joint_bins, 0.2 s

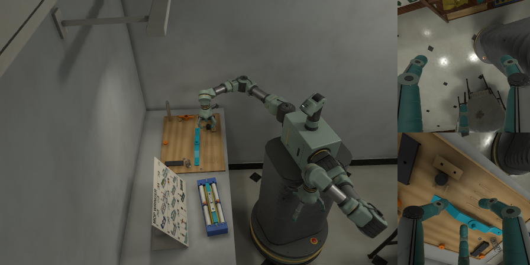R joints 91 76 -89 91 -125 111 84, 439 -513 123, 0 3 -100, 25 97 3, 65, tips 0 -41 147, 35 20 147, -35 20 146. L joints 153 76 -110 130 -108 145 -88, 253 359 330, 0 0 -100, 0 -100 0, 142, tips 0 82 147, 71 -41 147, -71 -41 147. Torso joints 305. Base. Camera 869 995 1624, -17 -69 -71, -95 29 -6

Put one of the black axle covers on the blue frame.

122 137 128 108 130 118 107 118 128 128 128 128 128 128 128 128 128 128 128 128 128 128 128 128 255 128 128 128 128 128 128 128 128 128 128 128 128 128
